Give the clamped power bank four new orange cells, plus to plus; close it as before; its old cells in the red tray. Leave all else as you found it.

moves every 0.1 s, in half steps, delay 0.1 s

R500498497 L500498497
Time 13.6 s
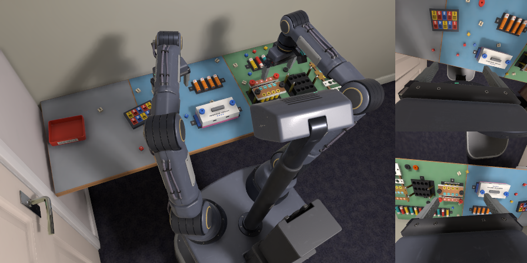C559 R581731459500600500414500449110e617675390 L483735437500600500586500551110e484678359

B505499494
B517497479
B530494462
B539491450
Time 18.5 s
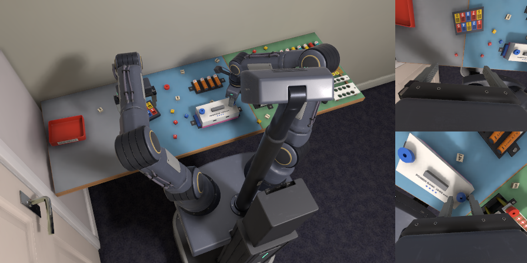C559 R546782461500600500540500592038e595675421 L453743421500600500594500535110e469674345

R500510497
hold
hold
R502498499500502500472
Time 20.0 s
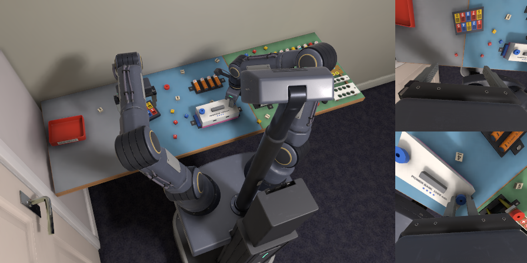C559 R546785461500600500537500593023e593676423 L453743421500600500594500535110e469674345

R500498497500382500500
R500498497500382500500
R500498497500380500500
R500498497500380500500
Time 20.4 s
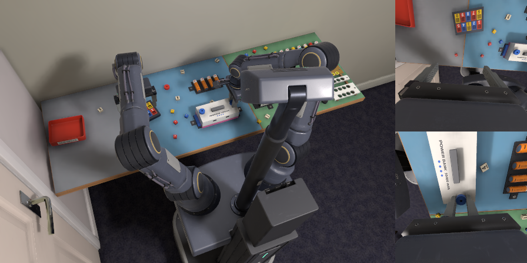C559 R546785461500600500453500588023e596677425 L453743421500600500594500535110e469674345

R500498497500382500500
R502498496500382500500
R502498496500382500500
R502498496500382500500
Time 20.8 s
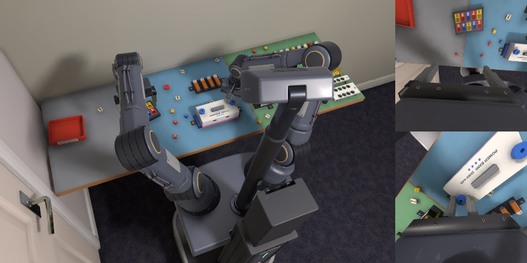C559 R546785461500600500402500519023e599679428 L453743421500600500594500535110e469674345

R502498496500382500500
R502498496500380500500
R502498496500380500500e519512518
R504498495500382500500
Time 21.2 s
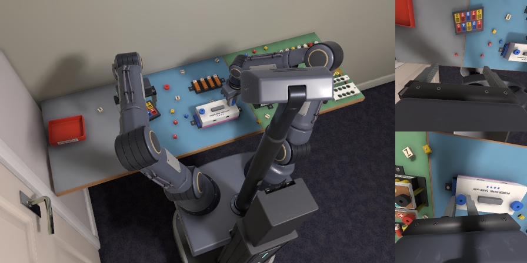C559 R546785461500600500430500429023e603681431 L453743421500600500594500535110e469674345

R504498495500380500500
R505498496500380500500
R505498496500380500500
R503498498500382500500
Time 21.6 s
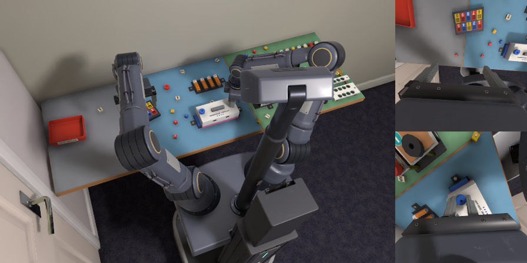C559 R546785461500600500501500400023e606683434 L453743421500600500594500535110e469674345

R503498498500382500500
R503498498502380499500e520520520
R503498498502380499500
R503498498500380500500
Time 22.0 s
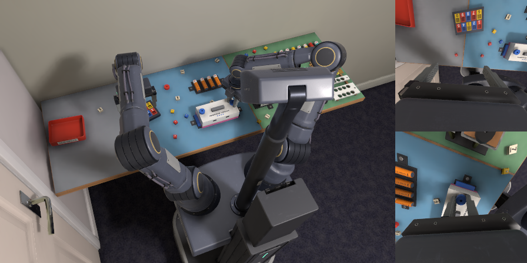C559 R546784461500600500578500437023e609686437 L453743421500600500594500535110e469674345

R503498498500380500500
R503498498500380500500
R502498499500382500500
R502498499500388500510
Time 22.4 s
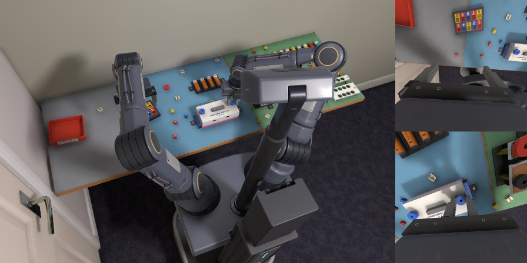C559 R546784461500600500598500521023e613690441 L453743421500600500594500535110e469674345

R502498499500432500509
R502498499500476500500
hold
hold
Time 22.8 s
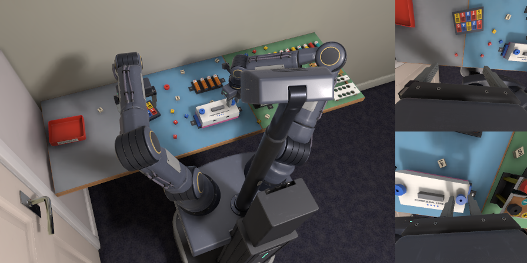C559 R546784461500600500581500559032e615693444 L454743421500600500594500535110e469674345

hold
R499500498500550500500
R499500498500598500500e488484487
R502498499502616499500
R502498499500620500500
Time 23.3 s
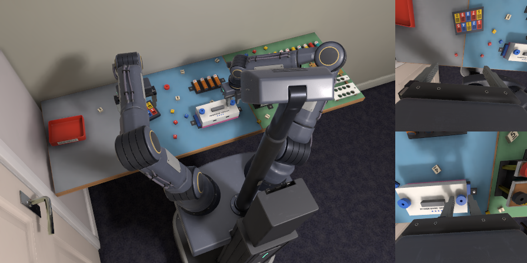C559 R546784461500600500596500527032e614691442 L453743421500600500594500535110e469674345

R502498499501618502500
R502498499500618500500
R500498497500618500500
R499498498500616500500
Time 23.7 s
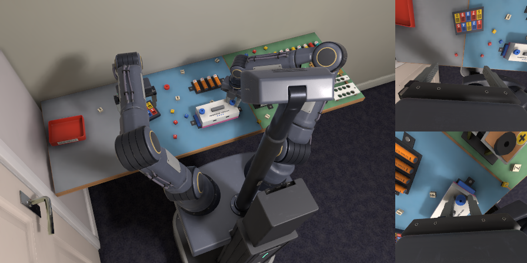C559 R546784461500600500581500442032e610687437 L453743421500600500594500535110e469674345

R502498499500618500500
R502500499500620500500e487490490
R502500499500618500500
R502498499500620500500
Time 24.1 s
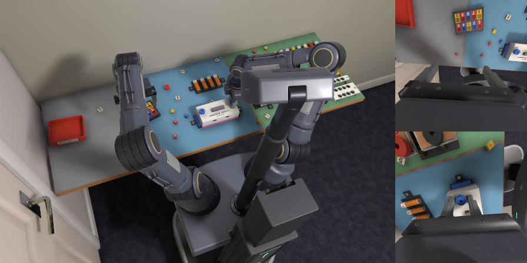C559 R546784461500600500508500400032e606683434 L453743421500600500594500535110e469674345

R500498497500616500500
R500500497500618500500
R502500499500620500500
R500498500500616500500
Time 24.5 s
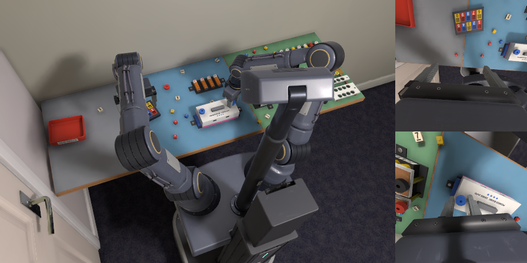C559 R546785461500600500427500432032e603681431 L453743421500600500594500535110e469674345

R500498500500616500500
R502498499500618500500
R500498497500618500500
R500498497500618500500e490494490
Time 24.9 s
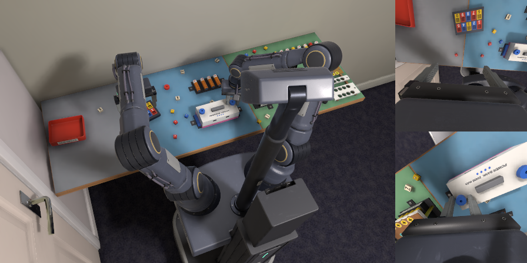C559 R546784461500600500401500513032e599679428 L453743421500600500594500535110e469674345

R502500499501616502500
R502500499501618502500
R502498499500618500500
R502498499500620500500
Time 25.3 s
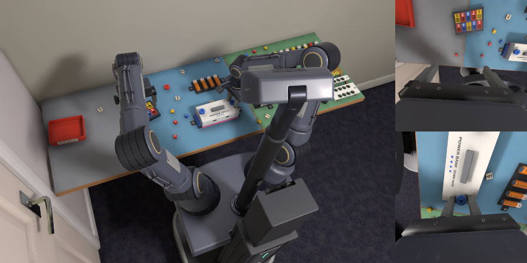C559 R546784461500600500447500585032e597677425 L453743421500600500594500535110e469674345

R500500497500616500500
R500500497500610500478
R500498500500568500500
hold
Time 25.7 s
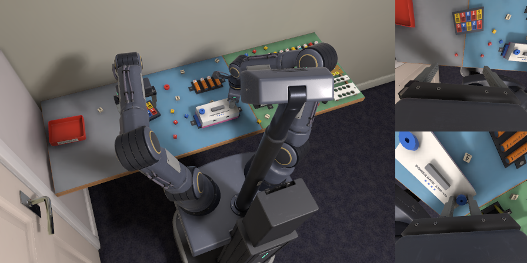C559 R546784461500600500530500595032e593676422 L453743421500600500594500535110e469674345

R502500499500504500500
hold
hold
hold
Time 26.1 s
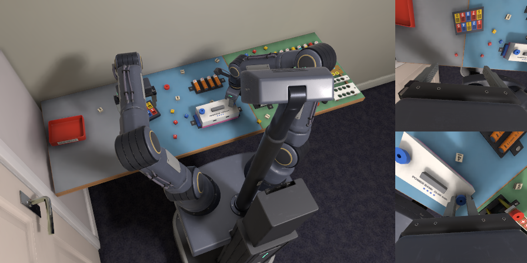C559 R546784461500600500541500591023e592676422 L453743421500600500594500535110e469674345

hold
R503500498500450500500
R503500498502400499500
R503500498502384499500
R502500499500382500500e520508517
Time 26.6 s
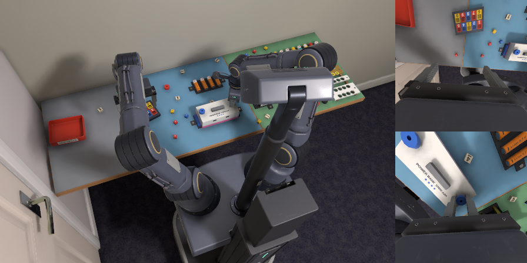C559 R546784461500600500506500600023e594676423 L453743421500600500594500535110e469674345

R502500499500380500500
R502500499500380500500
R502500499500382500500
R502500499500380500500
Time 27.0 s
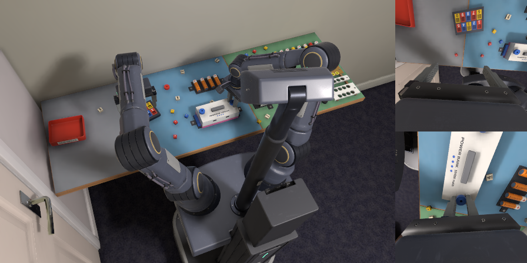C559 R546784461500600500427500569023e597678426 L453743421500600500594500535110e469675345

R502500499500382500500
R502500499500380500500
R502500499500382500500
R502498499500380500500
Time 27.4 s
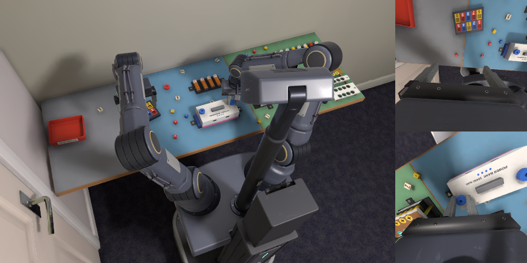C559 R546784461500600500401500487023e600679429 L453743421500600500594500535110e469675345

R502498499500380500500e519512518
R500498497500380500500
R500498497500382500500
R500498497500380500500
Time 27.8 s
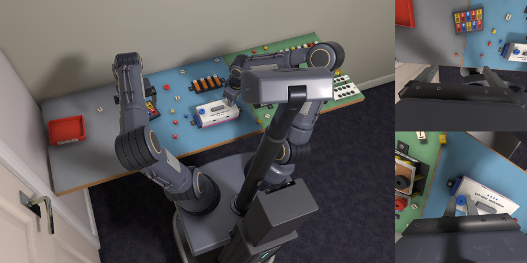C559 R546784461500600500448500415023e604682432 L453743421500600500594500535110e469674345

R500498497500384500500
R500498497500382500500
R500498497500382500500
R500498497500382500500e518518521
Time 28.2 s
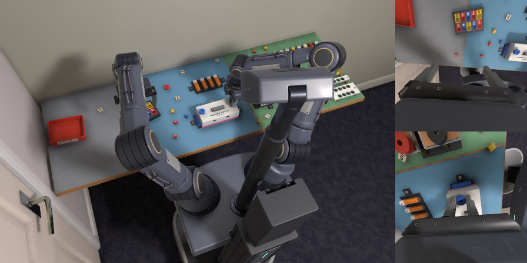C559 R546784461500600500533500406023e607684435 L453743421500600500594500535110e469674345

R500498497500384500500
R500498497500382500500
R500498497500380500500
R500498497500380500500
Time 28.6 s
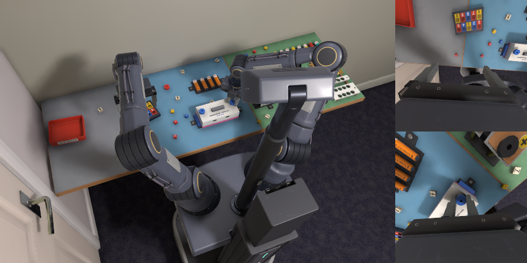C559 R546784461500600500597500476023e612689440 L453743421500600500594500535110e469674345

R500498497500380500500
R500498497500390500510e517526522
R500498497500432500509
R500498497500474500500
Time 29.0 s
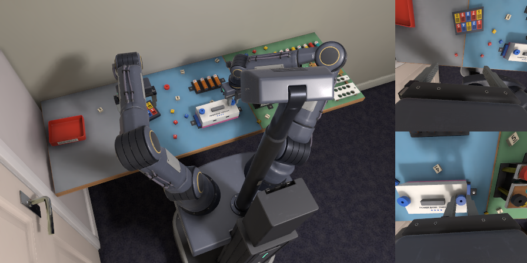C559 R546784461500600500587500549023e615692443 L453743421500600500594500535110e469674345

hold
R502500499
hold
hold
hold
